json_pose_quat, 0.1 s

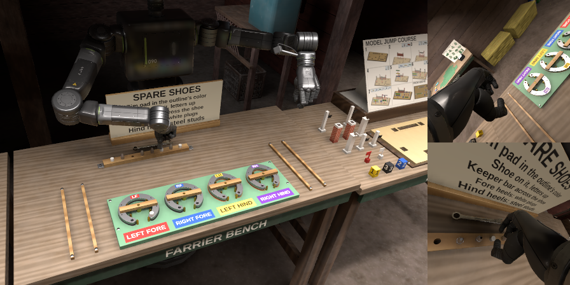R 270 -65 46, 0 0 -100, -87 49 0, 10, tips 17 29 106, 17 65 108, 6 43 74, -10 40 66, -21 39 59. L 523 364 301, 1 -1 -100, -94 34 -1, 14, tips 18 -26 106, 17 -68 108, 6 -43 74, -10 -40 66, -21 -39 60. Base. Camera 1396 -404 920, -72 37 -59, 40 91 7
{"right": {"position": [0.270, -0.065, 0.046], "rotation": [0.000, -0.504, 0.864, 0.000], "gripper": 0.010, "thumb": [0.017, 0.029, 0.106], "index": [0.017, 0.065, 0.108], "middle": [0.006, 0.043, 0.074], "ring": [-0.010, 0.040, 0.066], "little": [-0.021, 0.039, 0.059]}, "left": {"position": [0.523, 0.364, 0.301], "rotation": [0.000, 0.575, -0.818, 0.005], "gripper": 0.014, "thumb": [0.018, -0.026, 0.106], "index": [0.017, -0.068, 0.108], "middle": [0.006, -0.043, 0.074], "ring": [-0.010, -0.040, 0.066], "little": [-0.021, -0.039, 0.060]}, "base": [0.000, 0.000, 0.000]}

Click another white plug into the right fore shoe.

{"right": {"position": [0.270, -0.065, 0.045], "rotation": [0.001, -0.503, 0.864, 0.000], "middle": [0.006, 0.043, 0.073], "little": [-0.021, 0.039, 0.058]}, "left": {"position": [0.522, 0.364, 0.301], "thumb": [0.017, -0.026, 0.106], "index": [0.017, -0.067, 0.108], "ring": [-0.010, -0.040, 0.065], "little": [-0.021, -0.039, 0.059]}}
